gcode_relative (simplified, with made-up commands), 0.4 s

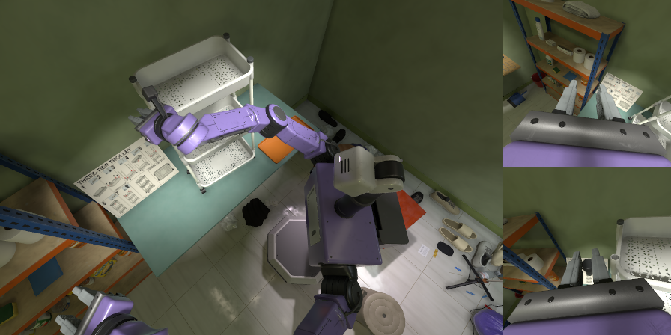R 663 -171 772, 82 -47 -33, -51 -86 -2, 21. L 677 273 762, 88 -25 -41, -27 -96 0, 38. Base. Camera 329 210 1259, 4 -44 -90, -100 -4 -2

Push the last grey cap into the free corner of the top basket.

T1 G91 G1 X1.5 Y-1.6 Z0.9 A-0.4 B0.1 C0.1 S0.1
